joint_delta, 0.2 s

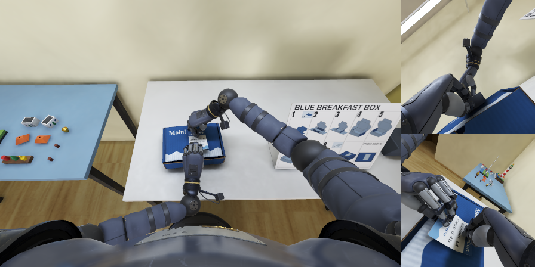R joints 44 15 -58 70 79 -67 -55, 500 16 89, -10 5 -99, -2 100 5, 0, tips 13 57 118, 21 45 123, 3 46 122, -12 48 120, -27 53 110. L joints 5 16 -70 85 -101 -70 116, 434 5 105, 91 -7 -42, -42 3 -91, 0, tips 14 -38 125, 18 -51 124, 4 -51 124, -12 -51 120, -28 -52 109. Torso joints 809. Base. Head 0 58. Camera 116 0 725, 52 0 -85, 0 -100 0

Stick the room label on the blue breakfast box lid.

R496497498486501500493501t507523484i498483490m502493497r499504502l500501500 L499503501509504505494500t500499500i499499500m500500500r500500500l500500500 B500500500 E501500
